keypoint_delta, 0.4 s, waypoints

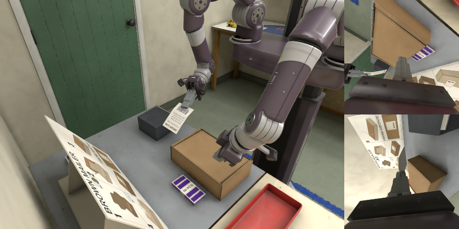R 38 482 750, -43 36 -83, 26 93 27, 0. L 126 505 501, -30 85 43, -50 25 -83, 0. Base. Camera 643, -2 57 82, 100 3 0

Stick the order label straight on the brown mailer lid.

R602510364493503506491494503 L501500499 B500500500
